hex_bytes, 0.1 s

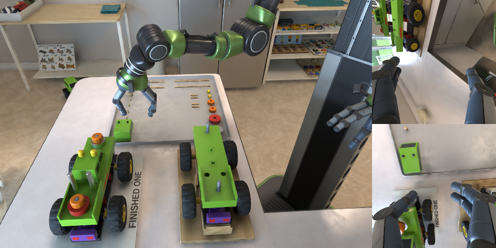R -157 492 680, 0 100 4, 100 -1 7, 67, tips 0 -43 145, 12 41 147, -12 41 147. L 426 467 533, -66 72 -23, 68 69 23, 126, tips 0 75 145, 12 -74 147, -12 -74 147. Base. Camera 1567, 0 63 78, 100 0 0

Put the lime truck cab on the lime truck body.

8B173486A8037EF80076F800800800800800800800800800800800800800800800000800800800800800800800800800800800800
